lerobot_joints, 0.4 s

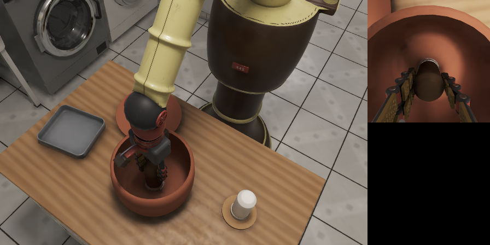R joints 8 49 9 85 1 36 -170, 688 -84 103, -1 1 -100, 31 95 1, 48. Torso joints 355. Camera 989 115 864, -52 -21 -83, -42 91 4
{"j1.pos": 7.6, "j2.pos": 49.0, "j3.pos": 9.4, "j4.pos": 85.4, "j5.pos": 0.8, "j6.pos": 36.4, "j7.pos": -170.4, "grip.pos": 36, "t1.pos": 355.1}

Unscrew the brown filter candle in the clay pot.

{"j1.pos": 7.4, "j2.pos": 48.9, "j3.pos": 9.3, "j4.pos": 85.3, "j5.pos": 0.0, "j6.pos": 36.6, "j7.pos": -169.5, "grip.pos": 47, "t1.pos": 355.2}
